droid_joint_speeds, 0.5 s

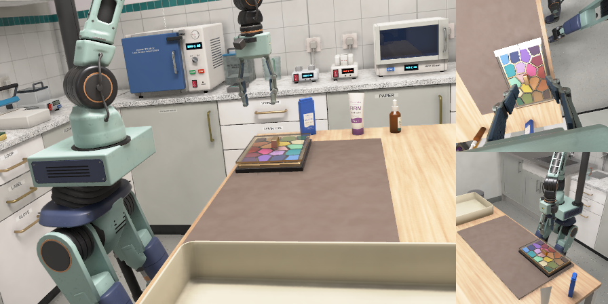R joints -51 19 -13 104 6 56 124, 386 300 201, 1 1 -100, -100 -2 -1, 70. Torso joints 418. Base. Camera 683 -1064 447, -28 92 -27, 96 25 -12

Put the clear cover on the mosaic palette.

done
